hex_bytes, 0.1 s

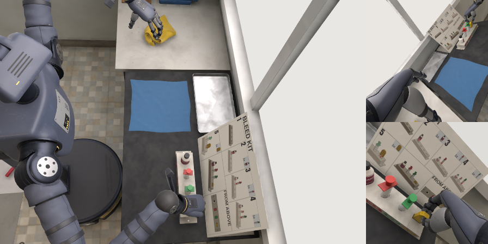R 148 1082 187, 0 100 -2, 99 1 13, 7, tips 15 34 124, 23 57 125, 6 56 126, -10 43 56, -22 42 51. L -64 861 829, 0 100 0, -93 0 37, 96, tips 15 12 123, 21 -106 124, 4 -106 125, -13 -107 122, -28 -104 102. Base. Camera 1995, 10 89 44, 99 -11 0

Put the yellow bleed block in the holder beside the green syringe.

804802818800800800FFF800800800800800800800800800800800800800800800800800800800800800000800800800800800800800800800800800800800800800800800800
